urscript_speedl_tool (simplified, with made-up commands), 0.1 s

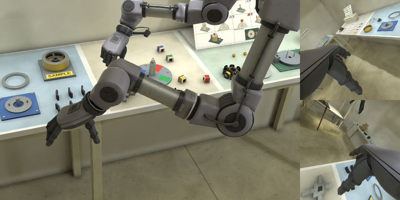R -85 985 1435, -15 98 -11, -44 -16 -88, 72, tips 15 -12 123, 26 105 125, 5 43 74, -11 40 66, -27 37 60. L -156 844 900, 0 100 0, 99 0 -13, 96, tips 15 12 123, 26 -105 124, 5 -106 125, -16 -106 122, -40 -102 103. Base. Camera 1131, 3 62 79, 100 -5 0

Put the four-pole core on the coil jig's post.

right: speedl(in_tool([0.043, -0.112, -0.005, 0.42, 0.21, -0.04]), a=5)
right: rq_move(65)
right: set_thumb([0.000, 0.000, 0.000])
right: set_index([0.000, 0.000, 0.000])
right: set_middle([0.000, 0.000, 0.000])
right: set_ring([0.000, 0.000, 0.000])
right: set_little([0.000, 0.000, 0.000])
left: speedl(in_tool([0.000, 0.000, 0.000, 0.00, 0.00, 0.00]), a=5)
left: rq_move(0)
left: set_thumb([0.000, 0.000, 0.000])
left: set_index([0.000, 0.000, 0.000])
left: set_middle([0.000, 0.000, 0.000])
left: set_ring([0.000, 0.000, 0.000])
left: set_little([0.000, 0.000, 0.000])
set_base([0.000, 0.000, 0.00])
